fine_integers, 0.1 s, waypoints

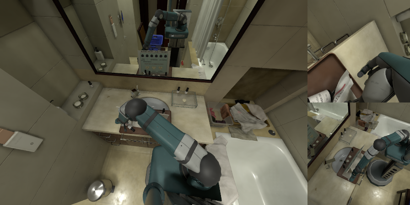R 368 519 855, 33 -18 -93, -1 98 -19, 40, tips 15 9 124, 15 85 126, 7 43 74. Base. Head 8 55. Camera 11 183 1755, 57 8 -82, 14 -99 0
36808,51944,85496,-568,27966,-2697,3958,1525,940,12430,1535,8451,12553,655,4345,7375,0,0,0,1403,9587

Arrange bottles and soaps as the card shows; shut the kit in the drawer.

38145,51500,83543,-538,27962,-2671,3185,1494,1264,12427,1499,8168,12551,652,4346,7387,0,0,-9,1400,9570
